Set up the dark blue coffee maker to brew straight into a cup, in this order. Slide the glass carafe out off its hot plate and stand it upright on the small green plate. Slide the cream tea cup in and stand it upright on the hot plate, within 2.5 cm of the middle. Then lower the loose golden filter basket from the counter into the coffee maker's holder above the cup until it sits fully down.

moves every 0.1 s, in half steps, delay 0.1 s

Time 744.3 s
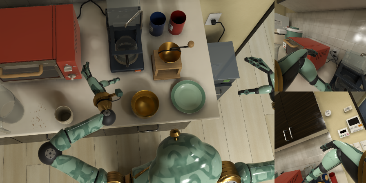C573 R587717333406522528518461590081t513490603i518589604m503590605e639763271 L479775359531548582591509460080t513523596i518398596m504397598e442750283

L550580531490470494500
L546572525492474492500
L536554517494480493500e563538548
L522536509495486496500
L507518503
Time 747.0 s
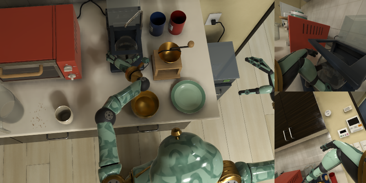C573 R588717333406522528518461590081t513490603i518589604m503590605e639763271 L496807393511555583599500487080t513523596i518398596m504397598e482768312

L501500513
hold
hold
L497498497500498500500
L497500497
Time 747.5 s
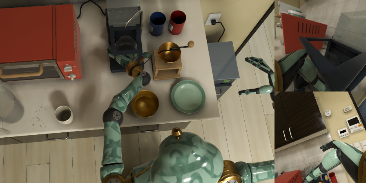C573 R587717333406522528518461590081t513490603i518589604m503590605e639763271 L497807397511555583599500487080t513523596i518398596m504397598e487770312

hold
hold
hold
L497498492
L496498490
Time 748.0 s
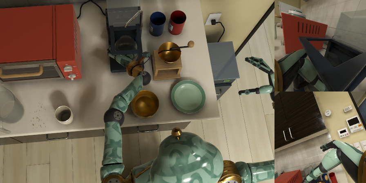C573 R588717333406522528518461590081t513490603i518589604m503590605e639763271 L497807397511555583599500487080t513523596i518398596m504397598e488770312

hold
hold
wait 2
Lt500495503i500505503m500506503
hold
Li500505504m500506504
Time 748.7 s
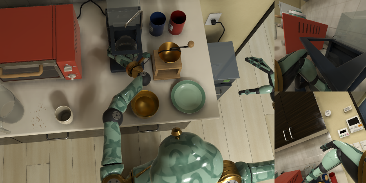C573 R588717333406522528518461590081t513490603i518589604m503590605e639763271 L496807397511555583599500487080t512522597i518400598m504399599e487770312

Lt500500501i500504503m500505503
Lt500503498i500505503m500505503
Li500507504m500505503
Li500507504m500505503
Li500506503m500505502
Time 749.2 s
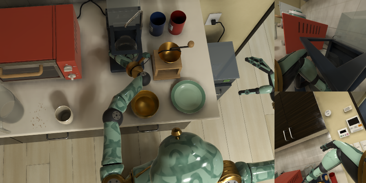C573 R587717333406522528518461590081t513490603i518589604m503590605e639763271 L496807397511555583599500487080t512522597i518408603m504407604e487770312

Li500506502m500506501
Li500499500m500505500
Lm500505500
Li500497499m500505500
Lm500505500
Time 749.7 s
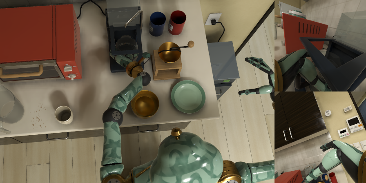C573 R588717333406522528518461590081t513490603i518589604m503590605e639763271 L496807397510555583599500488080t512523596i518411604m504415605e487770312

Lt500495502i500505501m500502500
Lt501482507i500515503m500507500
Lt502469509i499524504m500512500
L498496488502502501500t502466508i499524503m500515500
L500492474502506501500t500467507i499526503m500517500
L501490461500508500500i499528502
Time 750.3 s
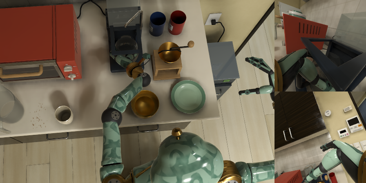C573 R588717333406522528518461590081t513490603i518589604m503590605e639763271 L497807395511554583599500486080t514517600i518414605m503416605e486769312

R496498494 L502490453500510500500t498468505m501518499
L502490447501512498500
L504490443501514498500
L505492441500514500500e458492487
L503494441500516500500t499469504e459494485
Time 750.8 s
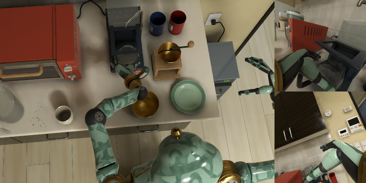C573 R587717333406522528518461590081t513490603i518589604m503590605e639763271 L498804382521554582597500475080t513517601i518415606m503416605e473763309

L504492437500520500500
L507486431500522500500
L508476438500524500500t498472504i499530502m502520499
L509466456500524500500
L511458474500524500500
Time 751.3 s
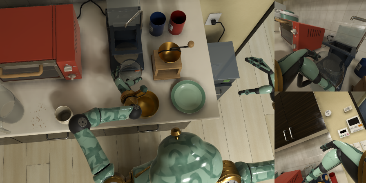C573 R587717333406522528518461590081t513490603i518589604m503590605e639763271 L501800366537554576590500456080t513515601i518414605m503415605e460758303

L516450487500522500500
L528452484500522500500t497473504
L547464465501524498500
L565478453501526498500
L580488453500528500500t498474504i498531502
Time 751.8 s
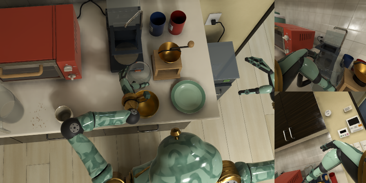C573 R587717333406522528518461590081t513490603i518589604m503590605e639763271 L510789359553553566578500437080t512515601i519414605m504415605e456751298

L590496461500528500500
L594504472501526498500e552508532
L596510481501524498500t499475504m501521500
L598514489501522498500
L596518492501520498500
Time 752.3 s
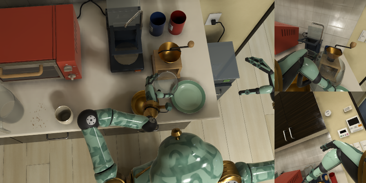C573 R588717333406522528518461590081t513490603i518589604m503590605e639762271 L537790351567553551560500420080t512515601i519414605m504415605e469750305

L596524492500518500500
L586534492500514500500t499477504
L568546493501512498500
L543548496501508498500
L519542497501504498500
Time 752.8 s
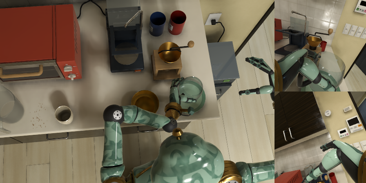C573 R588717333406522528518461590081t513490603i518589604m503590605e639762271 L561799349574553542549500413080t512516601i519414605m504415605e488756311

L503528497
L497512497
L497502497t499478504i497532502
hold
hold
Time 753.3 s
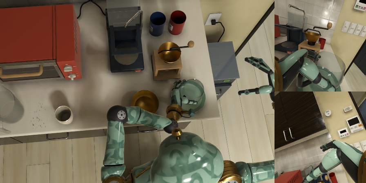C573 R587717333406522528518461590081t513490603i518589604m503590605e639762271 L562805349575553541548500412080t512516601i518415605m504415606e491761312

hold
hold
L497498501
hold
hold
hold
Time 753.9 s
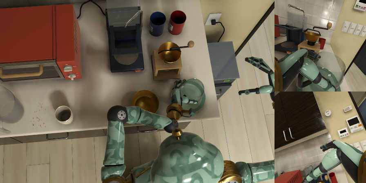C573 R587717333406522528518461590081t513490603i518589604m503590605e639762271 L562804350575553541548500412080t513516601i518415606m503416606e491761312

L496510494
L494522493e504522502
L494526493497500501500e504526502
L495524496
L497520497
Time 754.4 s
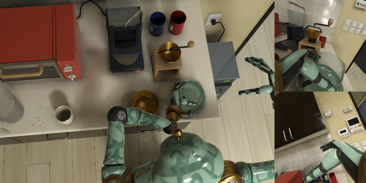C573 R588717333406522528518461590081t513490603i518589604m503590605e639762271 L562809349574553540548500412080t513516601i518415606m503416606e491764312

L497514497i498533501
hold
L497502497
hold
hold
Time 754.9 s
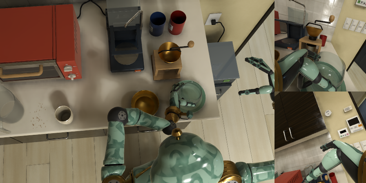C573 R587717333406522528518461590081t513490603i518589604m503590605e639762271 L562812349574553540548500412080t513516601i517415606m503416606e491767312

Lt500482504i499524502m501515500
Lt499494502i500508502m501505501
Lt500501500i500499500m500499500
Lt500503499i500498500m500498500
Lt500505497i500498499m500497500
Lt500505497i500498499m500497500
L499500497t500507495i500486492m500486493
Lt499504496i500488493
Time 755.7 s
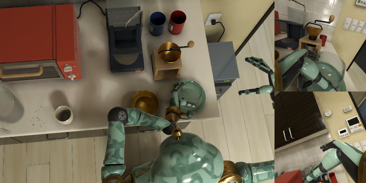C573 R588717333406522528518461590081t513490603i518589604m503590605e639762271 L562812349574554540548500412080t514521598i518412604m503412606e491767312

Lt499501499
Lt498498501
Lt497497502
Lt500498500
L495498496t501499500
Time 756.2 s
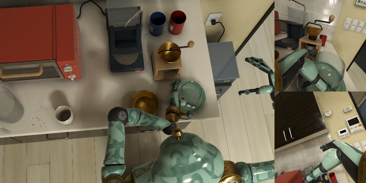C573 R587717333406522528518461590081t513490603i518589604m503590605e639762271 L562812349574554540548500412080t511523597i518400597m503399599e491767312

L485490489
L472480484
L460470477503500499500
L449466472
L442470478503500497500
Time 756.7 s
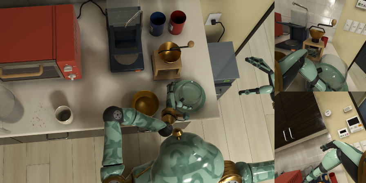C573 R588717333406522528518461590081t513490603i518589604m503590605e639762271 L556808346574553541548500412080t513522597i518400597m503399599e486763312

L436478488506502496500
L421482498512502492500
L405484504515502489500
L400486506518500488500
L397488507521500487500
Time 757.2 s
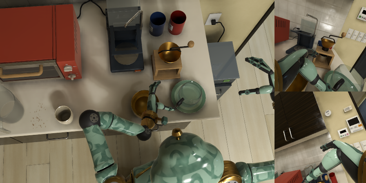C573 R588717333406522528518461590081t513490603i518589604m503590605e639762271 L536801344578545543547505412080t513522597i518400597m503399599e465759306

L398490505520498489500
L400492500517496490500e418526421
L401494494516492492500e427528414
L399494488514488493500e442520411
L399494482513486495500
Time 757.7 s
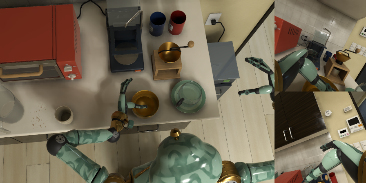C573 R587717333406522528518461590081t513490603i518589604m503590605e639763271 L508798345580528552550515415080t513522597i518400597m503399599e441765285

L401494477512482496500
L404496471510480498500
L403496467508478497500
L405498463505476498500
L408500460503474499500
